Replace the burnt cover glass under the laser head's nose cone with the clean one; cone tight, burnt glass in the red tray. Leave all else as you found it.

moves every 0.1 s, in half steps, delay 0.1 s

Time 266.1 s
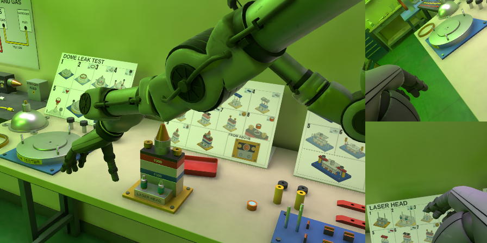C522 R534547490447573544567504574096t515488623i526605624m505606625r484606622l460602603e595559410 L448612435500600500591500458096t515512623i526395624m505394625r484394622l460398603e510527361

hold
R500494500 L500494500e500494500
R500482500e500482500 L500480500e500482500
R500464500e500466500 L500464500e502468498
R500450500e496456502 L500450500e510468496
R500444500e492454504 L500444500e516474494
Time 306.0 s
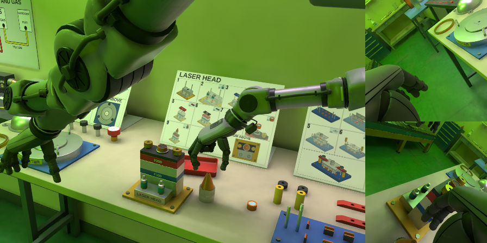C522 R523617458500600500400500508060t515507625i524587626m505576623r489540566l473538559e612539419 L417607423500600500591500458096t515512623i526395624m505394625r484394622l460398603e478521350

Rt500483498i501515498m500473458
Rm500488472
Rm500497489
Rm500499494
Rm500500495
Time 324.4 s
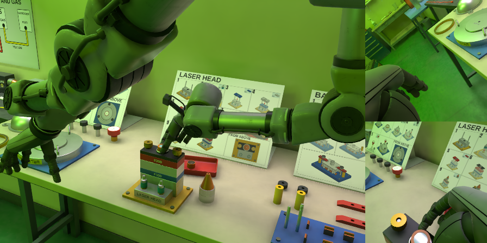C522 R490608465452588496507508599015t515525624i522566626m505545563r488543555l472540551e578553397 L417607423500600500591500458096t515512623i526395624m505394625r484394622l460398603e478521350

Rt501493500i501507500m500499503r500499503l500499502
Rt501492500i501509500m500499506r500499505l501498505
Rt500495500m500500506r500499505l501497506
Ri500503500m500500506r500499505l500499505
Rm500499505r500499505l500500504
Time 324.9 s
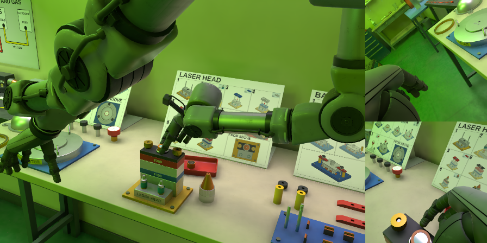C522 R490608465452588496507508599027t515518624i523575626m505544569r488542561l473538556e578553397 L417607423500600500591500458096t515512623i526395624m505394625r484394622l460398603e478521350

Rm500499504r500498504l500500502
R504492500r500499503
R510484500
R518470502
R522462502l500500501
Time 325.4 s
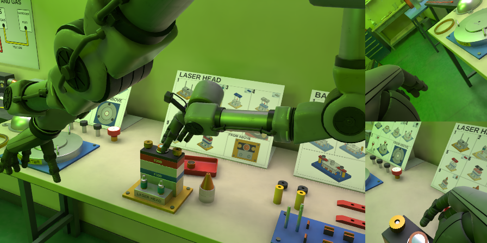C522 R492606465452588496507508599027t515517624i523576626m505543574r489540566l473538559e580553396 L417607423500600500591500458096t515512623i526395624m505394625r484394622l460398603e478521350

R520462502
R518468500
R510482500
hold
hold
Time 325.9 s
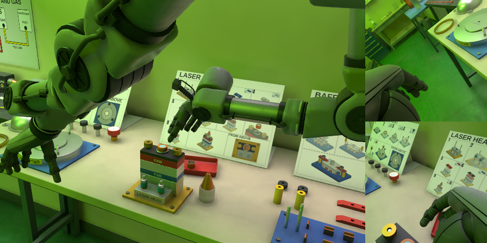C522 R496598466452588496507508599027t515517624i523576626m505543574r489540566l473538560e585552397 L417607423500600500591500458096t515512623i526395624m505394625r484394622l460398603e478521350

R500500500
Rt500497501i500504501m500500505
Rt500488501i501513501m500502521
Rt500478500i502523500m500522542
Rt500476498i502523498m500555543
Rt500483497i501513498m500553526
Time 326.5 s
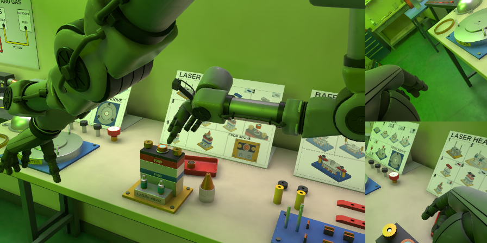C522 R496598466452588496507508599049t515505626i524590627m505547599r489540566l473538560e585552397 L417607423500600500591500458096t515512623i526395624m505394625r484394622l460398603e478521350

Ri501507498m500536507
Rm500516500
hold
hold
hold
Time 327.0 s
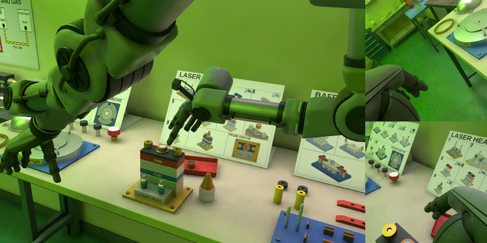C522 R496598466452588496507508599096t515488623i526606624m505605626r489540566l473538560e585552397 L417607423500600500591500458096t515512623i526395624m505394625r484394622l460398603e478521350

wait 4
R514486498500486496500t500504501i500499500
R530472494500472492500t500510502i500496501m500496500
R548460488504452486500t500513502i499493501m500493500
R558460482506436480500t500513501i499491501m500490500
R566472478510424478500t500511500i499490500m500490500
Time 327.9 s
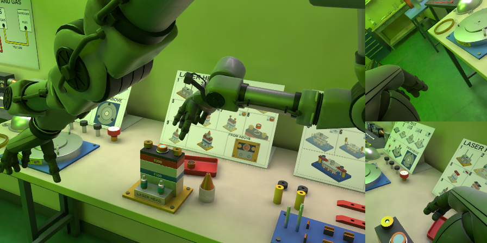C522 R503592464461591487483507598085t515499625i525599626m505600626r489540566l473538560e594550401 L417607423500600500591500458096t515512623i526395624m505394625r484394622l460398603e478521350

R566490476514420478500t500509500i499490500m500490500
R560518476516420480500t500504500i499490500m500490500
R548544480518420484500t500503500i500496500m500495500
R534566486520418486500i500496500m500495500
R524578490522420490500t500503500i500499500m500499500l500500499
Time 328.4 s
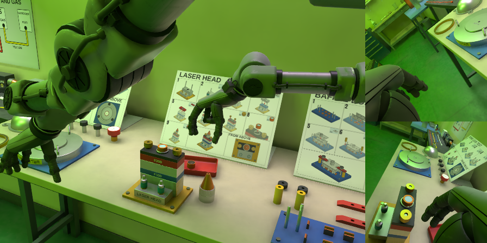C522 R519596458490598484424503565062t515510625i524586626m505587626r489540566l473538560e616537416 L417607423500600500591500458096t515512623i526395624m505394625r484394622l460398603e478521350

R514586492522424494500t500509499i500497500m500496499r500500498l500500498
R510588494522430496500t500499500i500501500m500499500r500499500l500499500
R504572496516448500500t500497500i500499500m500499500l500500501
R502546498510470500500r500500501
R502524500504486500500
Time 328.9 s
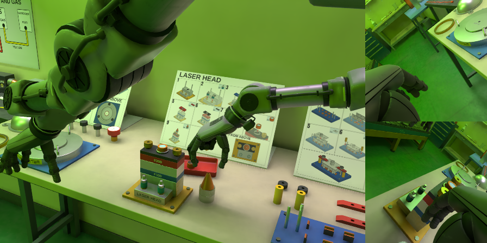C522 R522616457500600499401500513058t515511624i524584626m505584625r489539566l473537560e612539418 L417607423500600500591500458096t515512623i526395624m505394625r484394622l460398603e478521350

R500508500
hold
hold
R500518500
R500540500
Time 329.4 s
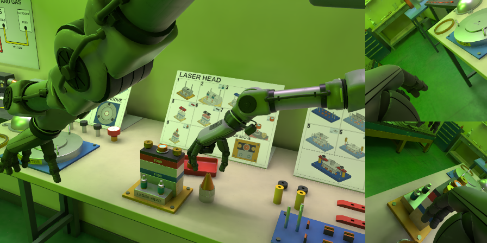C522 R522618457500600500400500509058t515510624i524584626m505584625r489540566l473538560e611540418 L417607423500600500591500458096t515512623i526395624m505394625r484394622l460398603e478521350

R500562498
R500570498t500502500i500499500m500498500
R500562500t500505500i500495500m500495500
R500544500t500509500i499492500m500492500
R500524500t500510500i499490500m500490500
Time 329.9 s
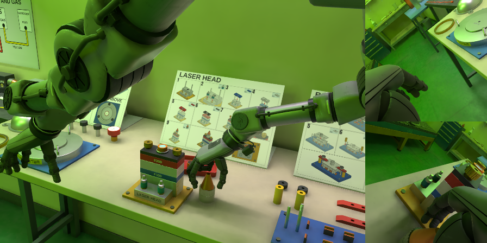C522 R522632457500600499400500509054t515512624i524582626m505581625r489540566l473538560e604544415 L417607423500600500591500458096t515512623i526395624m505394625r484394622l460398603e478521350

Rt500504500i500495500m500495500
Rt500498500i500495500
Rt501512498i500494499m500495498r500500499l500500499
Rt502527493i499488497m500488496r500500497l500500497
Rt503536488i499483495m500484494
Rt504533490i499484496m500485495r500500497l500500497
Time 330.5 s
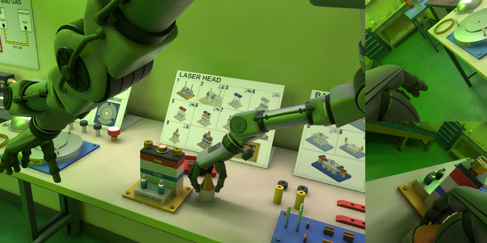C522 R522635456500600499400500509038t514520624i523573625m505573625r489540564l473538558e602545415 L417607423500600500591500458096t515512623i526395624m505394625r484394622l460398603e478521350

R500490500i499482496m500484495r500500497e500490500 L500490500e502494498
R500472500t504530491i499483496r500500497l500500498e500474500 L500472500e502478498
R500456502t503528492i499485496m500486496r500500497l500500498e502458500 L500456500e504464498
R498448502t503524494i499487497m500488497r500501497l500500498e502452500 L500450502e506460498
R498450502t503522495i499488498m500490497r500501497l500501498e502454500 L500454500e502458500
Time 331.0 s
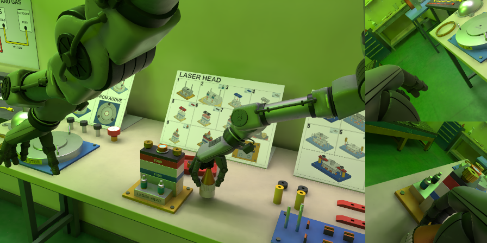C522 R522629457500600500400500509038t514520624i523573625m505573625r489540559l473538554e602541415 L417601423500600500591500458096t515512623i526395624m505394625r484394622l460398603e478517349

R500462500t503520496i499489498l500501498e498462500 L500466500e494454502
R500480500t502518496i499490498m500491497r500501498l500501498e498478500 L500480500e494470502
Rt501517497i499491498m500492498 L500494500e498490500
Rt501516497r500501499l500501499 Le500502500
Rt501518496i499490498r500501500
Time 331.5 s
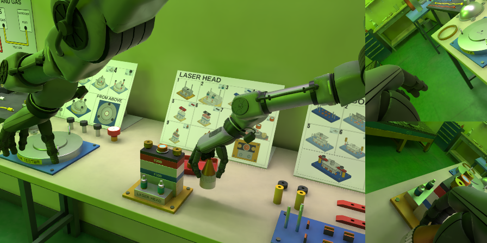C522 R522623456500600499400500509039t515519625i523573626m505573625r488542556l473539552e602533415 L417595423500600500591500458096t515512623i526395624m505394625r484394622l460398603e478509350

Rt502519496r500501500l500501499
R500496502502498500500
R500482500502490500500t502520495m500491497 L500500500
R498464500500480500500
R494436504500458500500
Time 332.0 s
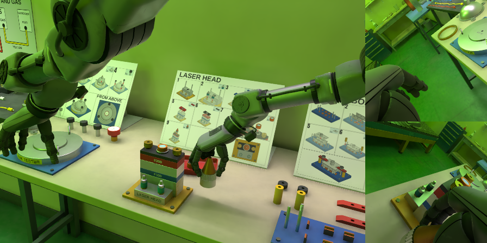C522 R522622456500600500400500506038t515519624i523573626m505573625r488543556l472540550e602533415 L417595423500600500591500458096t515512623i526395624m505394625r484394622l460398603e478509350

R492418504500438500500t502521495i499489498m500490497
R484408506498422500500
R478410504498416500500
R468416508498414500500
R460426510498412500500
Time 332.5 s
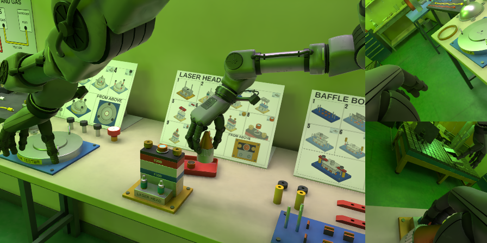C522 R519601457500600501415500447038t515520624i523573626m505573625r488543556l472540550e605526433 L417595423500600500591500458096t515512623i526395624m505394625r484394622l460398603e478509349

R446440514498414500500
R436452516498412498500
R426472518498414498500
R418488522500414498500
R412510520500418498500
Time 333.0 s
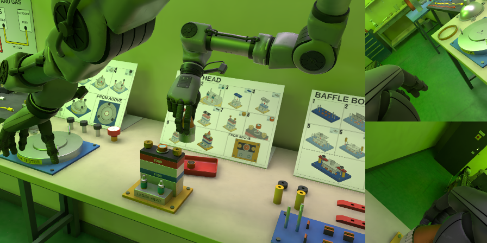C522 R504590462499600500476500403038t515520624i523573626m505573625r488543556l472540550e576531440 L417595423500600500591500458096t515512623i526395624m505394625r484394622l460398603e478509349

R416526518500424498500
R442532510500444498500
R466530504500464498500
R488522500
R496508498502494500500
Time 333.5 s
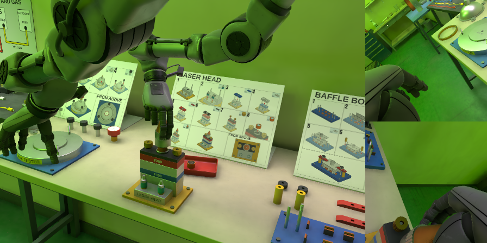C522 R489597465500600499526499403038t515520624i523573626m505573625r488543556l472540550e535525436 L417595423500600500591500458096t515512623i526395624m505394625r484394622l460398603e478509349

hold
R500498500
R498500500500498500500
R498506502500480500500
R500514500500460500500
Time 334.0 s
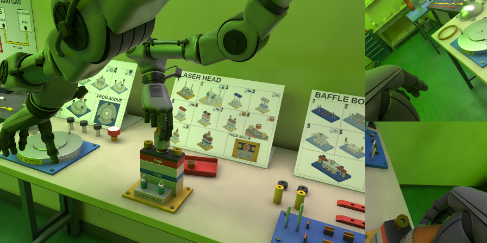C522 R489597465500600500529500404038t515520624i523573626m505573625r488543556l472540550e533525436 L417595423500600500591500458096t515512623i526395624m505394625r484394622l460398603e478509349

R498514500500464500500
R498510500
R500508502
R500506500
hold
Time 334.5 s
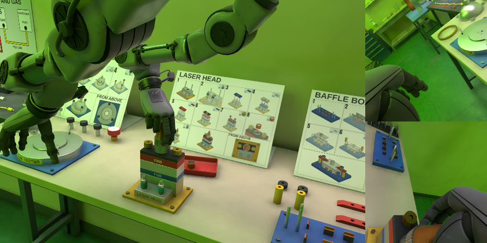C522 R489601465500600500546500411038t515520624i523573626m505573625r488543556l472540550e526521435 L417595423500600500591500458096t515512623i526395624m505394625r484394622l460398603e478509349

hold
R498502498500516500500
R498502498500536500500
R498502500500564500500
R500502500500588500500
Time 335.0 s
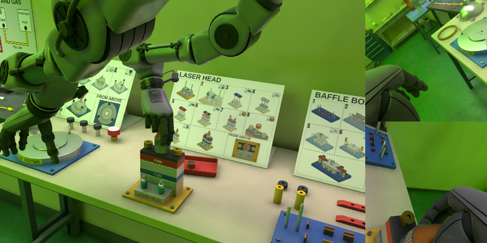C522 R489601465500600500531500405038t515520624i523573626m505573625r488543556l472540550e528522436 L417595423500600500591500458096t515512623i526395624m505394625r484394622l460398603e478509350

R500502500500606502500
R500502498500614502500
R500502498500616502500
R500502498500618502500
R500502498500620502500
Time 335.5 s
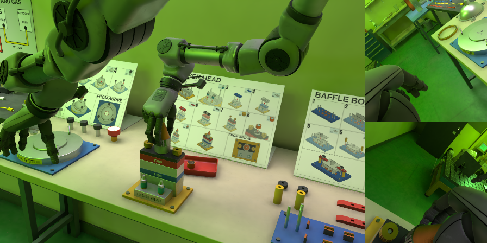C522 R489601465501600501440501420038t515520624i523573626m505572625r488543556l472540550e556532437 L417595423500600500591500458096t515512623i526395624m505394625r484394622l460398603e478509349

R498502498498620502500
R498502498500618502500
R500502498500620502500
R500502498502618502500
R500502498502616500500t502523495
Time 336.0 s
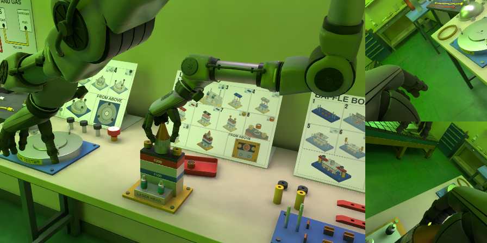C522 R489601465501600499400501502038t514519624i523573626m505572625r488543556l472540550e578538421 L417595423500600500591500458096t515512623i526395624m505394625r484394622l460398603e478509349

R500502498502618500500
R498502498502620500500
R498502498502618498500t503521495
R498502498502616498500
R500502498502616498500
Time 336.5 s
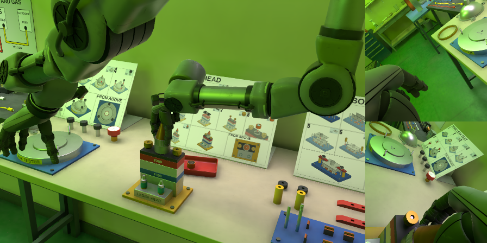C522 R488601465500600499452501588038t513520624i523573626m505573625r488543556l472540550e568541399 L417595423500600500591500458096t515512623i526395624m505394625r484394622l460398603e478509350

R500502498502620498500
R498502500500620498500
R498502500500620498500
R500502498500616500500
R500502498500616498500
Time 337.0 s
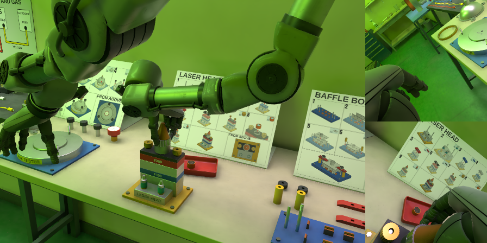C522 R488601465499600500560500580038t514520624i523573626m505573625r488543556l472540550e544538401 L417595423500600500591500458096t515512623i526395624m505394625r484394622l460398603e478509349

R500502498498606498500
R500502498498588498500t503515497i499491498m500492498
R500502498498556500500t501505499i500497499m500497499
R500502498498528500500t499500500i500501500m500501500
R500502498498496500500t499499500
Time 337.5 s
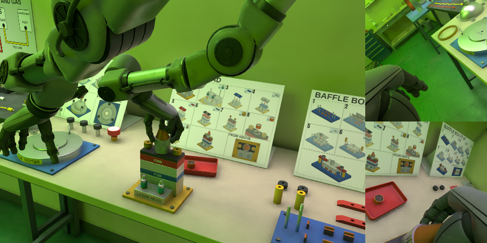C522 R489601465500600501598500519040t514519624i523574625m505574625r488543556l472540550e526529414 L417595423500600500591500458096t515512623i526395624m505394625r484394622l460398603e478509349

R500500498500468500500t500499500
R500500498500436500500t500499500i500501500m500501500
R500500498500414500500t500497500i500502500m500503500
R500500500500396500500t500494500i501506500m500507500r500499503l500499503
R502500500502388500500t501494500i501507500m500507500r500499505l500499504
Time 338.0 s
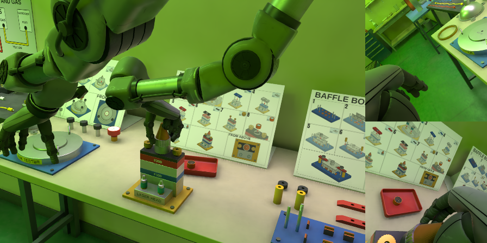C522 R488601465500600499578501563046t514517624i523577626m505577625r488543556l472540551e533533407 L417595423500600500591500458096t515512623i526395624m505394625r484394622l460398603e478509349

R502500500502384502500i500504500m500504500r500499505l500499504
R502502500502380502500r500499505l500499505
R502500500502382502500r500499505l500499504
R502500500502382502500r500499504l500499504
R500498502500384502500r500499502
